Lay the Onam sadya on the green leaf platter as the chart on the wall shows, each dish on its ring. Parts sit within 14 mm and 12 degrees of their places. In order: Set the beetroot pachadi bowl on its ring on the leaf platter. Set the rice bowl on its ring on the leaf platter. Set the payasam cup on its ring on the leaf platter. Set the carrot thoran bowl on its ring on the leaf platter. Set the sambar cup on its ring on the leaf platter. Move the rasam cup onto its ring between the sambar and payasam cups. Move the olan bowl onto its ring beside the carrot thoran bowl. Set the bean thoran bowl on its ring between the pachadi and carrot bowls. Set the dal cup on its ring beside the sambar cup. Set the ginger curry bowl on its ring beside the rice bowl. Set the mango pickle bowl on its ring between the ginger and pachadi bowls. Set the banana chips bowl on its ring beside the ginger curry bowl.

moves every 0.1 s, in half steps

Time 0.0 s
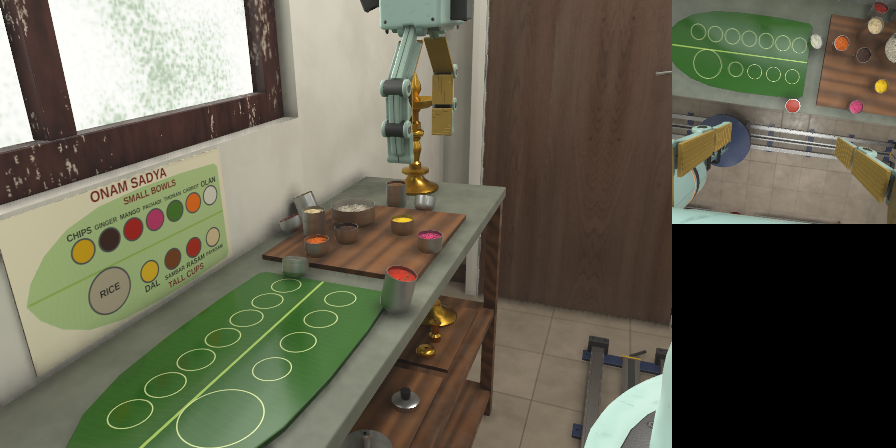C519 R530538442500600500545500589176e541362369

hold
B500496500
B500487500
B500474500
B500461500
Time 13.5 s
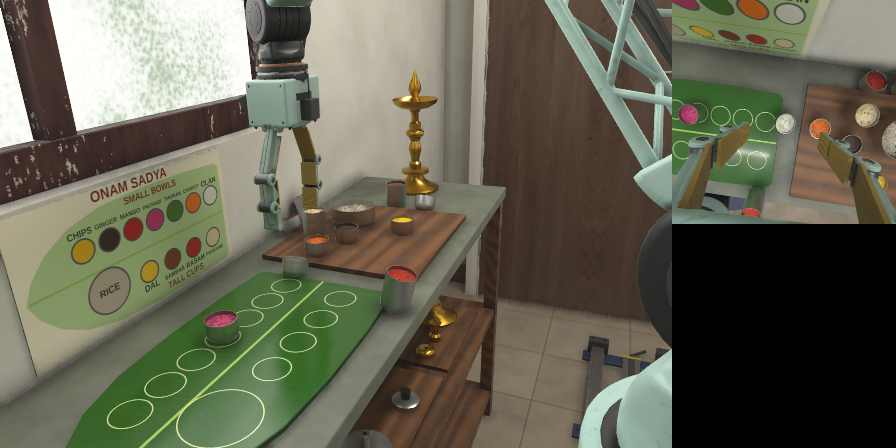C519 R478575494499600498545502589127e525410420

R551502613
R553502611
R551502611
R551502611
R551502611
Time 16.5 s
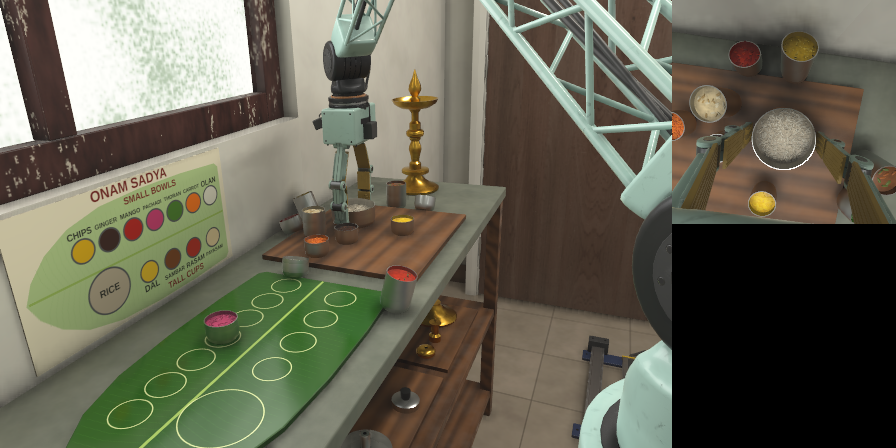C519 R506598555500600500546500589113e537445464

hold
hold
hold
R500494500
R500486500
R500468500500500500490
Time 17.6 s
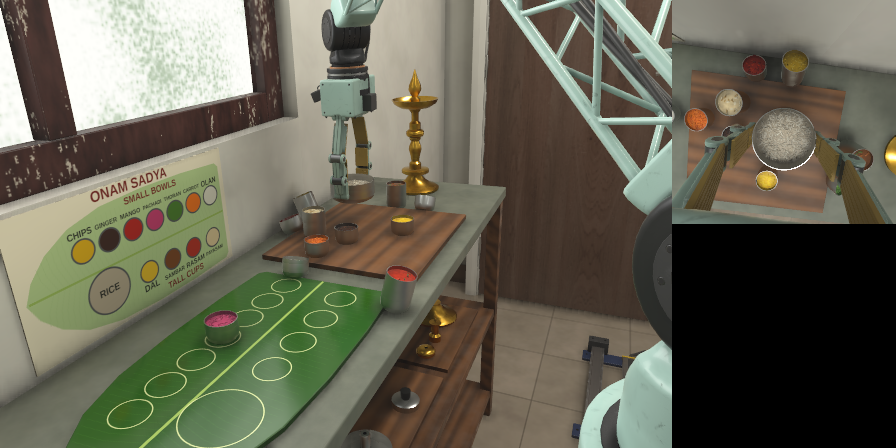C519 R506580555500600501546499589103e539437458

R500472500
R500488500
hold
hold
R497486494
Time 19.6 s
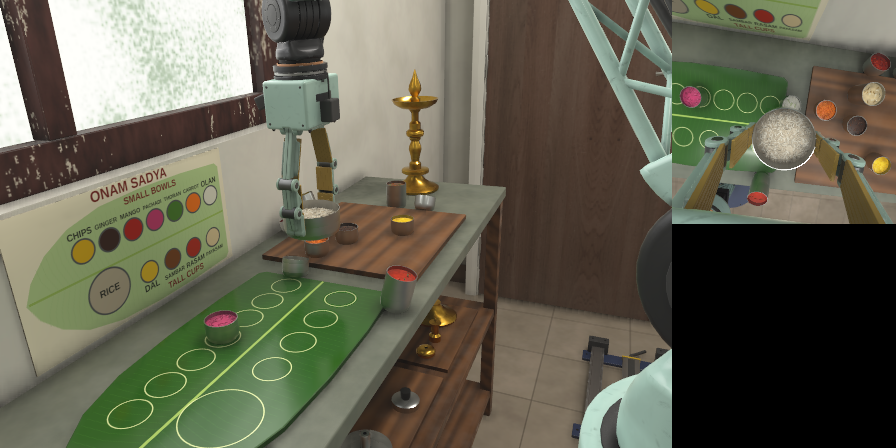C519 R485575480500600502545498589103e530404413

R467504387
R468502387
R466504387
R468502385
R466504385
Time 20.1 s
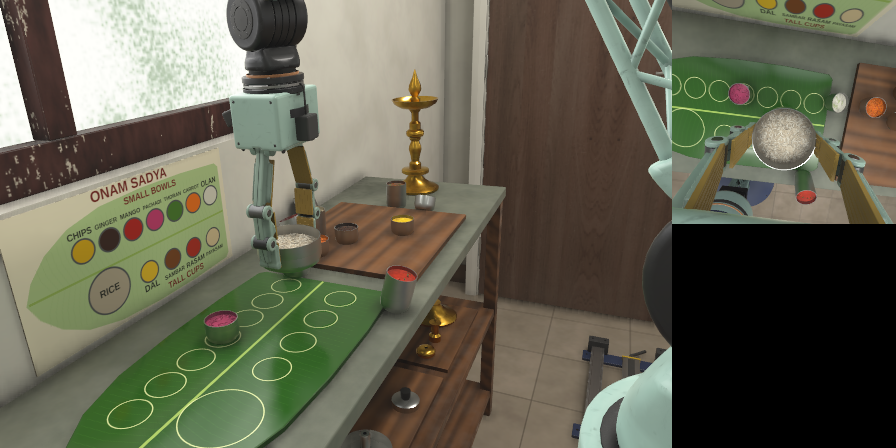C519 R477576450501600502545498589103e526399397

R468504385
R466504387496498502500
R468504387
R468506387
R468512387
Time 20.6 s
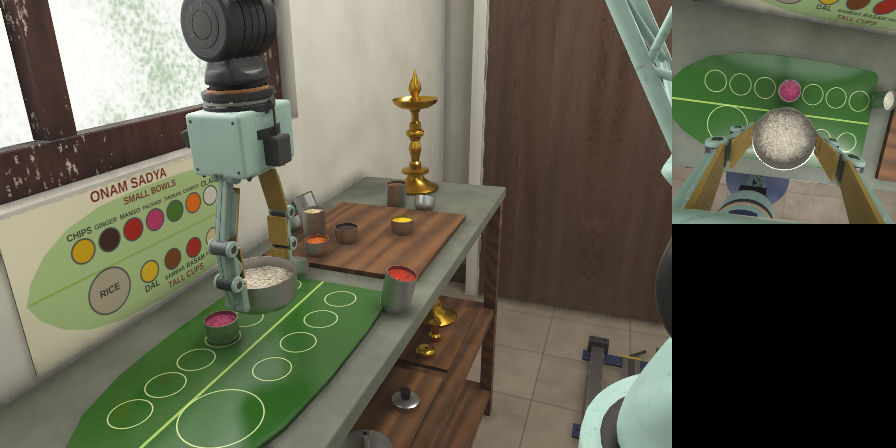C519 R469578421500600502544498590103e522395382

R466514387
R468518387
R469528391
R470538401
R475550422
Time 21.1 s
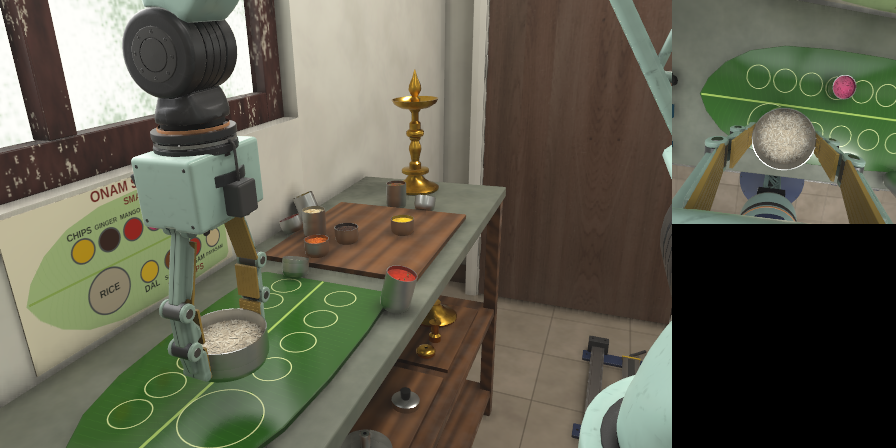C519 R461585394500600502544498590103e513396370

R481556442
R489556469
R497548488
R498534498
R498522500
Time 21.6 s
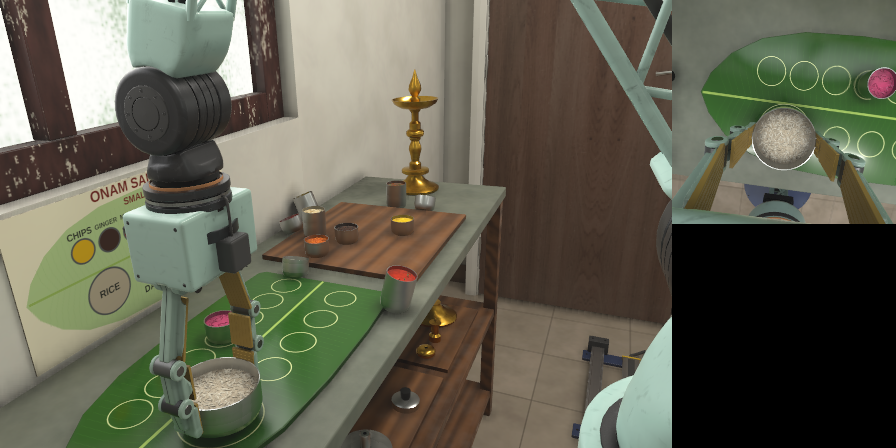C519 R460598388500600500544500590103e500403372

R500510500
R500506502500500500514
R500502500
hold
hold
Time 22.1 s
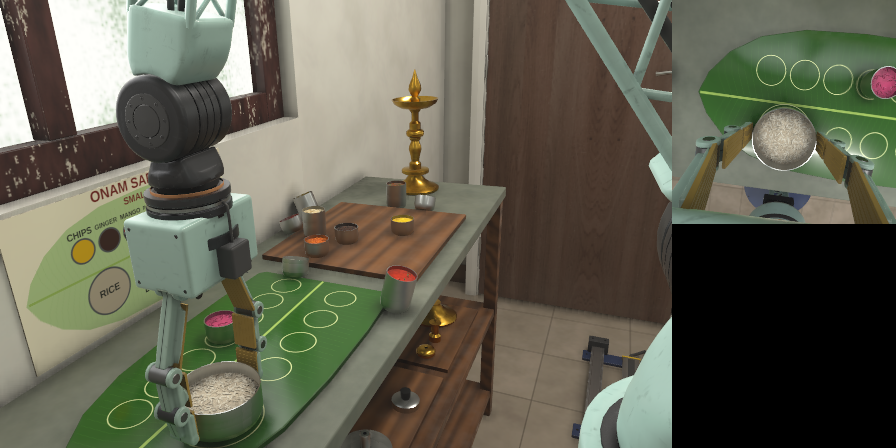C519 R460599388500600500544500590117e498404372

hold
hold
R500486500
R500468502
R502446504
R501434514
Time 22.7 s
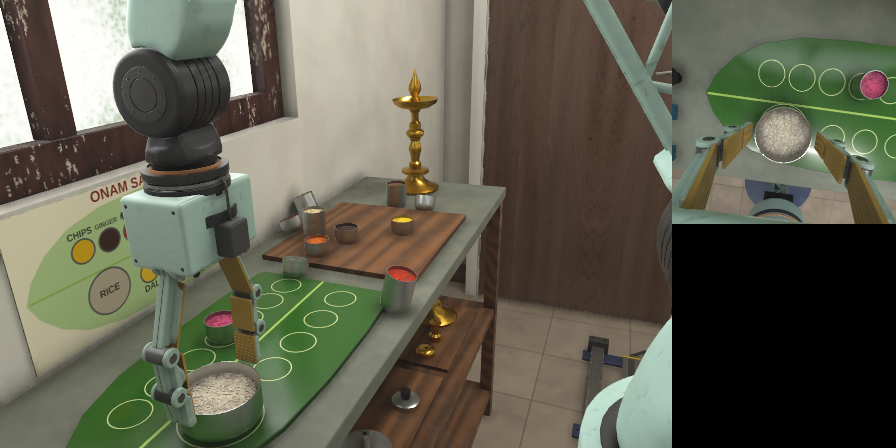C519 R460591389500600500544500590117e504400370

R507432539
R512440569500500498460
R516458594500500498460
R517470608500500498460
R518484616500500498472
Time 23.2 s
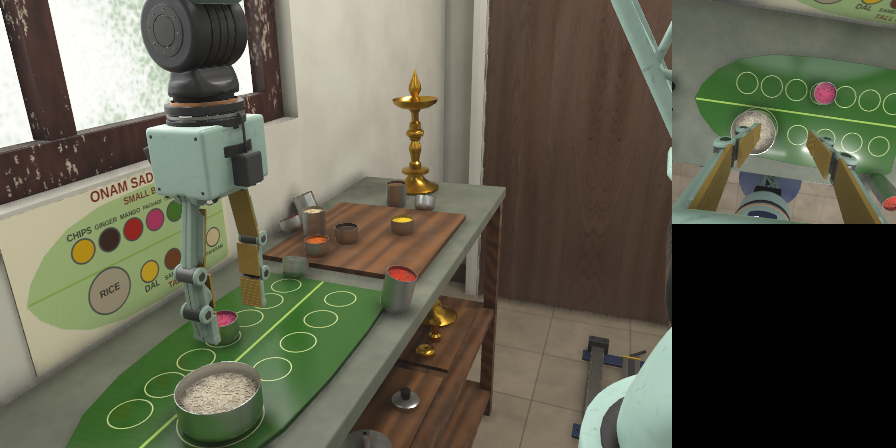C519 R463579409499600499544501590081e517395375

R520490618
R520494618
R520496618
R520498618
R520500618506502499500
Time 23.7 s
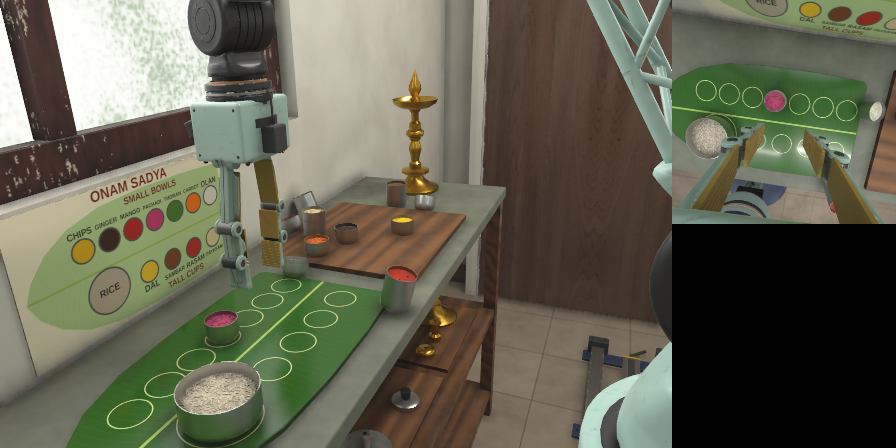C519 R468577439500600497544502590075e521398391

R522500616
R520500618
R520500618
R520500618
R520498618
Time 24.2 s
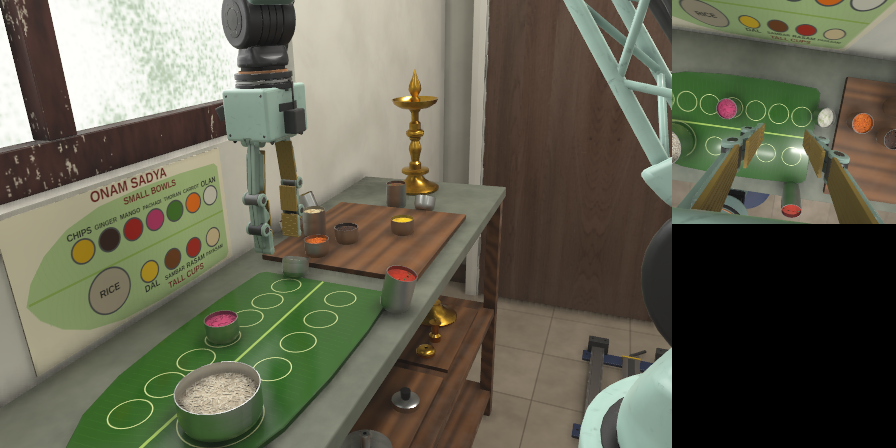C519 R473576468500600498545502589075e523404406

R520500618
R520500618
R520500618
R518500616
R520502618
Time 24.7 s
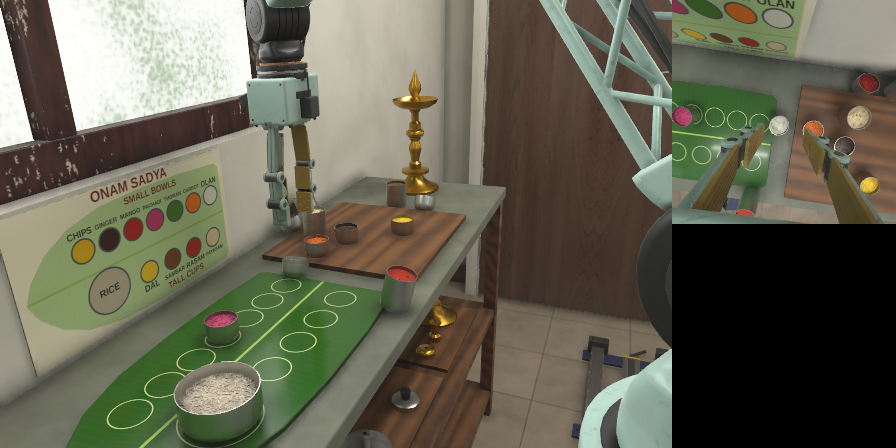C519 R477575498500600498545502589075e525412422

R520502618
R520500618
R520500616
R519502610
R514508596
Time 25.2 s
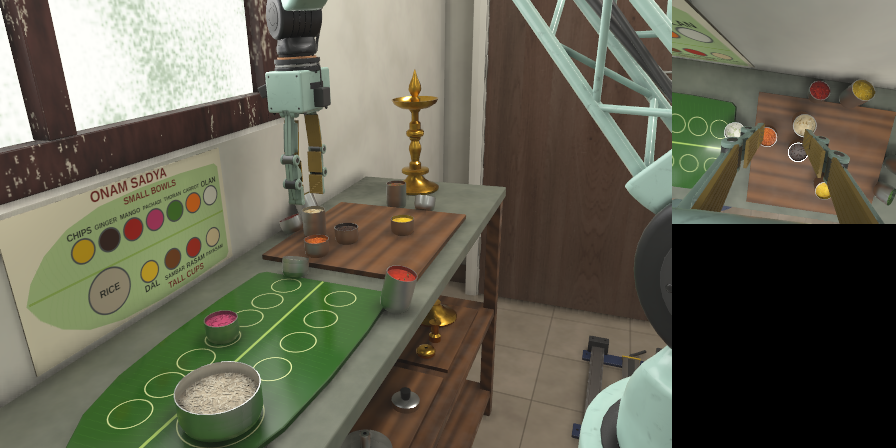C519 R482575527500600498545502589075e527424439

R512514575
R508520547
R504520526
hold
R502506502
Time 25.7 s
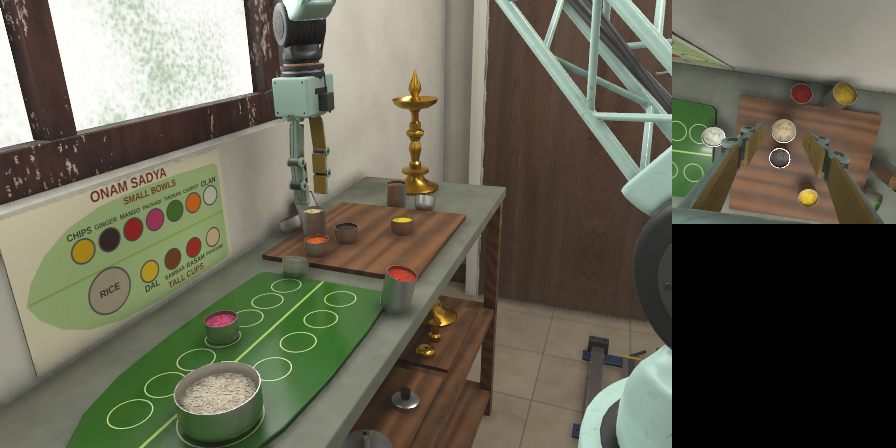C519 R483578536500600499545501589075e527430447

hold
R500502500
hold
hold
R500510500
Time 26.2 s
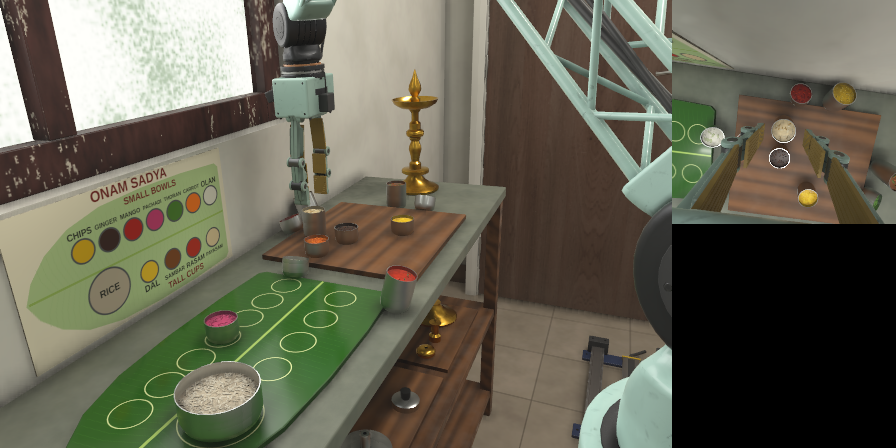C519 R483578536500600500545500589075e527430446

R500524500
R500544500
R500554500
R500552500
R500544500500502500490
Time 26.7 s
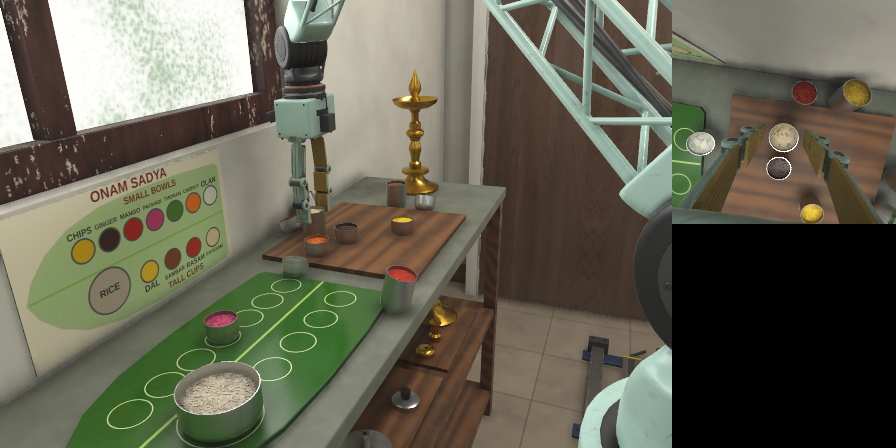C519 R483590536500600500545500589075e525435450

R500528500
R500520498
hold
hold
hold
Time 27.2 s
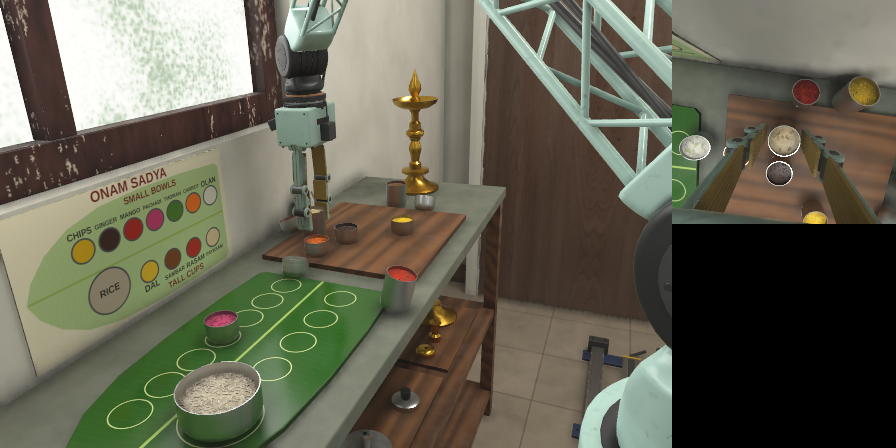C519 R483593535500600500546500589065e524436451

R500500502500500500479
hold
R502500500
hold
R500498500
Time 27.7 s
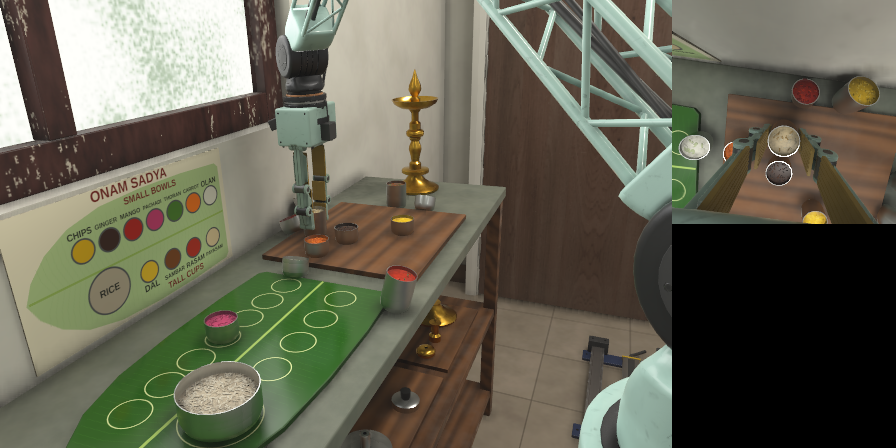C519 R484593535500600500546500589051e524436451

R500490500
R500478500500500500490
R500458500
R500444500
R500446500
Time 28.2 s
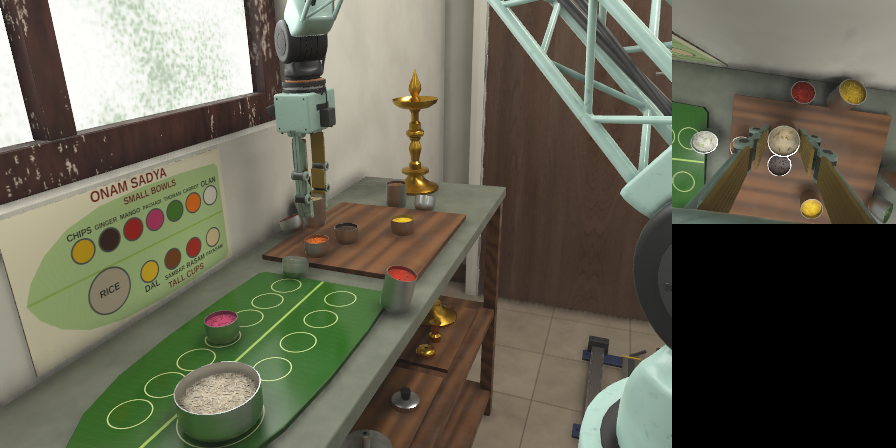C519 R484584536500600500546500589051e526433449

R500460500
R500482500
hold
hold
hold
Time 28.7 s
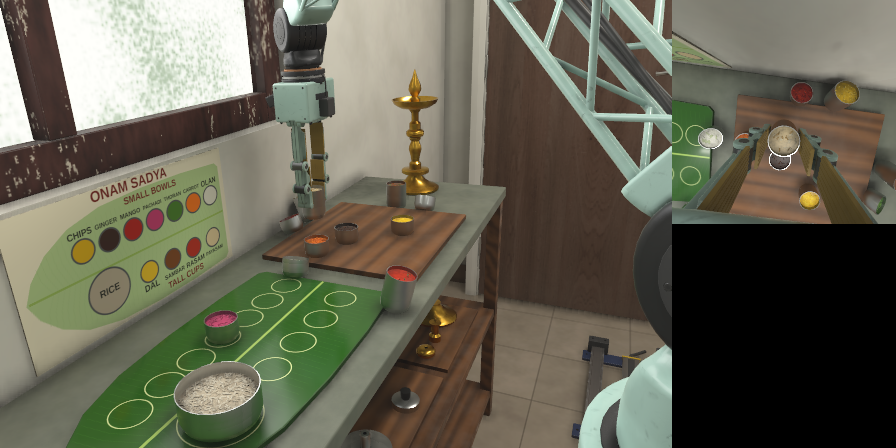C519 R484581535500600500546500589051e526431447

R500484496
R501470488
R507456460
R512456433
R518464403500498500500
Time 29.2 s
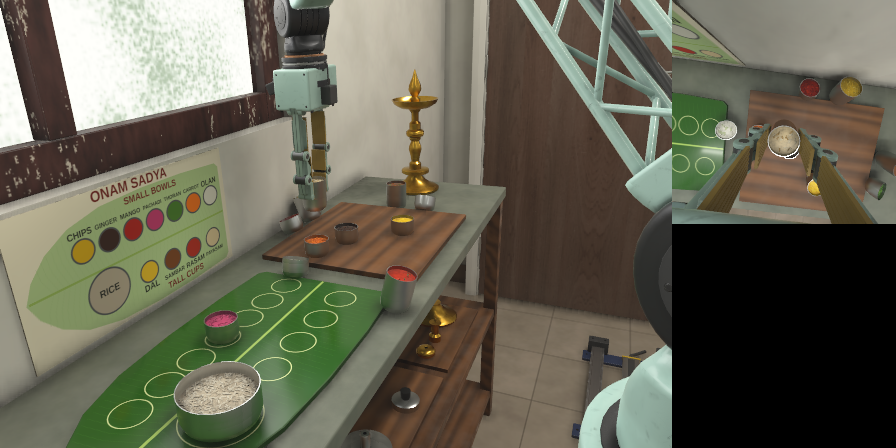C519 R485573526500600501546499589051e529423440

R519476389
R520492381
R520500381
R522508381
R522512381
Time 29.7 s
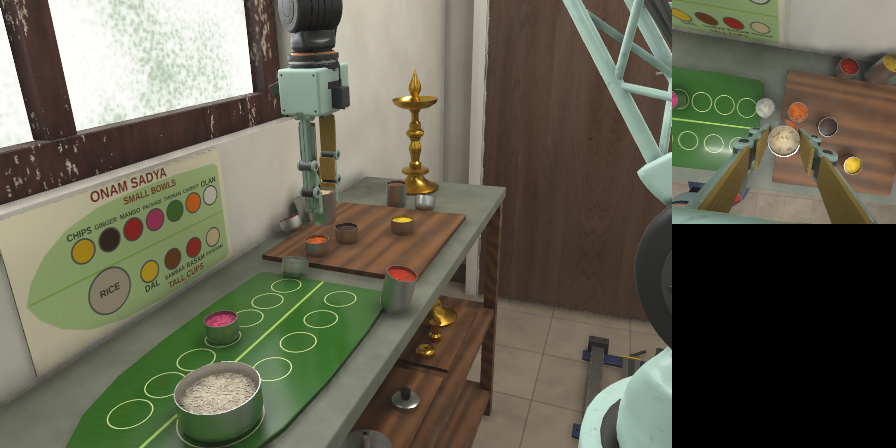C519 R491572496499600502545498589051e533408420

R520518381
R520524383
R519534389
R519544399
R515554421
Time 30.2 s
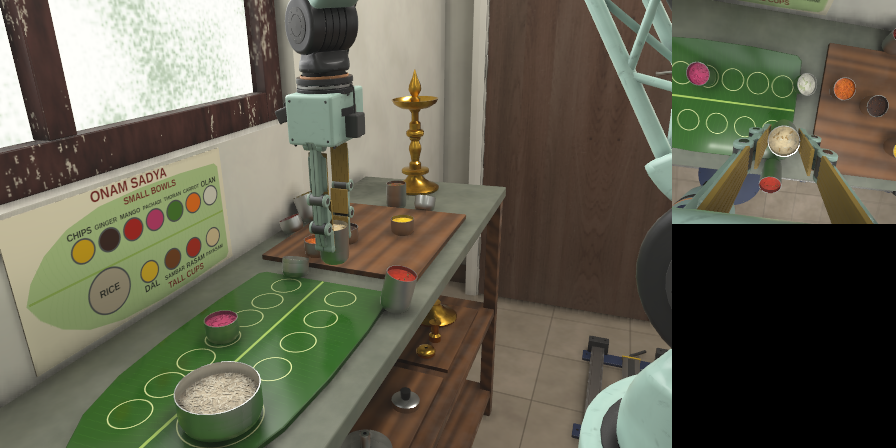C519 R496580468500600502545498589051e534401408

R511560443
R507560468
R501550488496498500500
R500534498
R500522500
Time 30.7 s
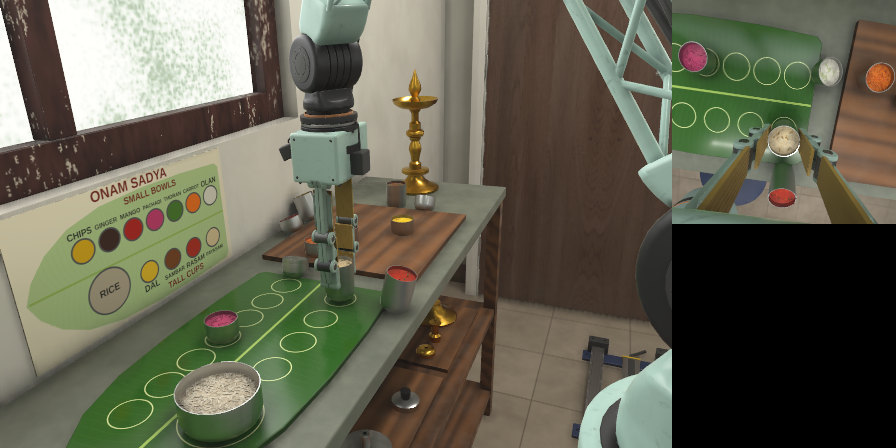C519 R497593462500600499544500590051e529405414

R500510498
R500506500502500500514
R500502500
hold
hold
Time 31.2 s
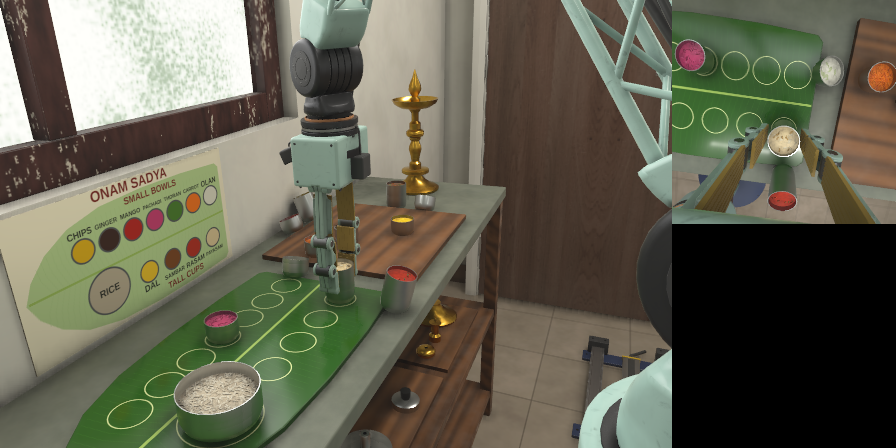C519 R497594462500600500544500590065e528406415

hold
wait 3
R500486500
R500470500
R500448500
R499438506500500500509
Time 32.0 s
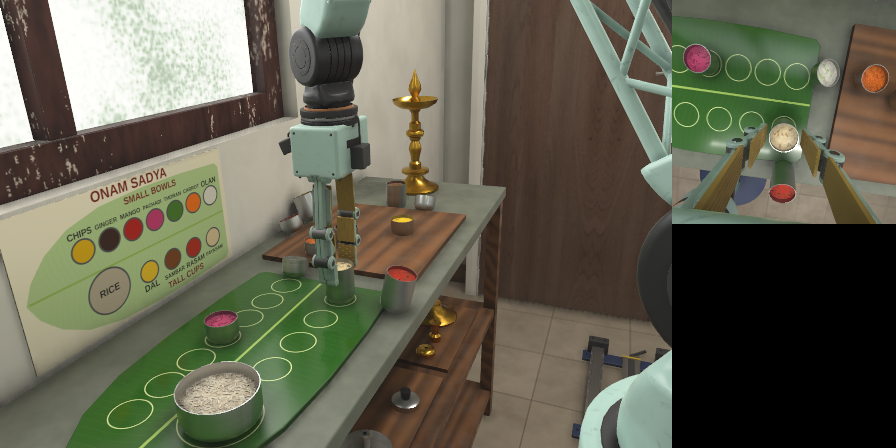C519 R497589462500600500544500590065e531403411

R496442526
R488458551
R481480581498502500500
R477494602
R474506616
